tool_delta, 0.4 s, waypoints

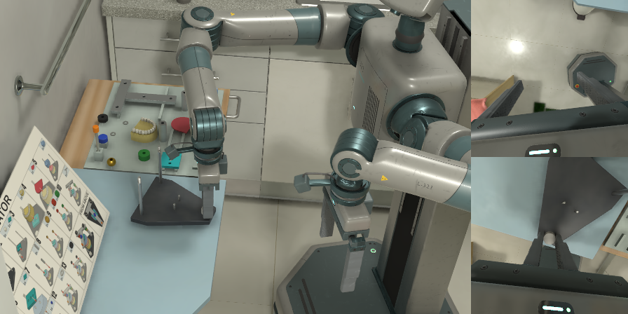R -31 1287 1303, 0 100 0, -9 0 100, 27. L 224 1065 953, 0 100 0, -19 0 98, 128. Base. Camera 1319, 2 65 76, 100 -3 0

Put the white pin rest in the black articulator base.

R500500500500500500510 L500500500500500500500 B500500500
